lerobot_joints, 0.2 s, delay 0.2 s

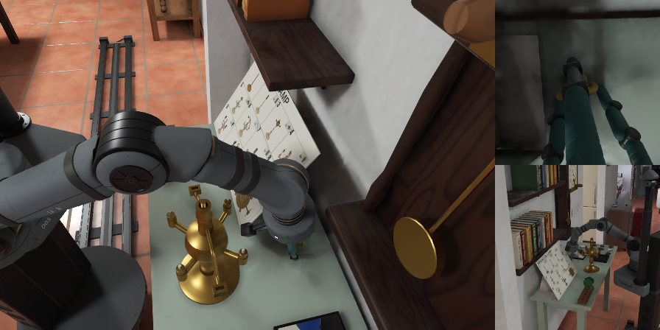R joints 44 -66 56 66 0 50 -70, 668 135 26, 18 24 -95, 93 -36 9, 56. Torso joints 655. Base. Camera 617 -273 726, -13 65 -75, 97 25 5
{"j1.pos": 44.2, "j2.pos": -65.6, "j3.pos": 56.2, "j4.pos": 66.3, "j5.pos": 0.2, "j6.pos": 50.2, "j7.pos": -70.0, "grip.pos": 44, "t1.pos": 655.0, "forward.pos": 0.0, "left.pos": 0.0, "turn_left.pos": 0.0}

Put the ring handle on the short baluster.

{"j1.pos": 44.3, "j2.pos": -65.7, "j3.pos": 56.2, "j4.pos": 66.3, "j5.pos": 0.3, "j6.pos": 50.1, "j7.pos": -69.9, "grip.pos": 13, "t1.pos": 655.0, "forward.pos": 0.0, "left.pos": 0.0, "turn_left.pos": 0.0}
